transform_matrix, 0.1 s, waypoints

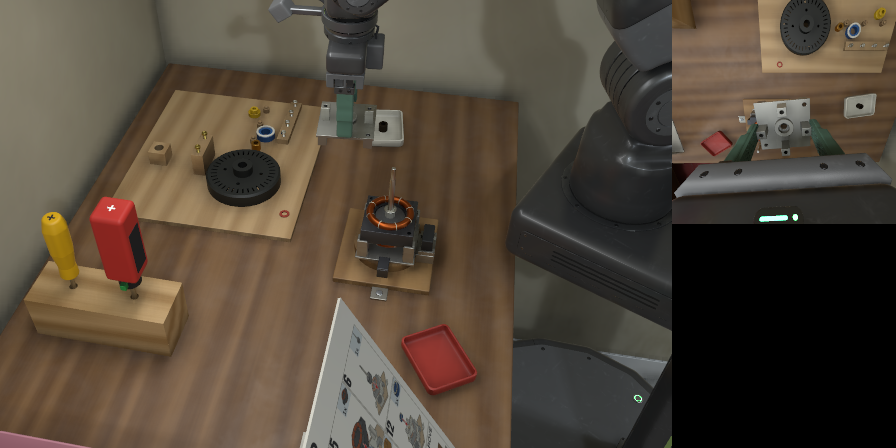R 402 197 1013, 0 0 -100, 51 -86 0, 71. Camera -86 896 1633, 42 -58 -70, -81 -59 1
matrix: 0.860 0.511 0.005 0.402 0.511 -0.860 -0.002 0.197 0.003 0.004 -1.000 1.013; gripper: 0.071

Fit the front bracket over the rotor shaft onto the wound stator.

matrix: 0.885 0.465 0.004 0.352 0.465 -0.885 -0.003 0.205 0.002 0.005 -1.000 1.027; gripper: 0.063
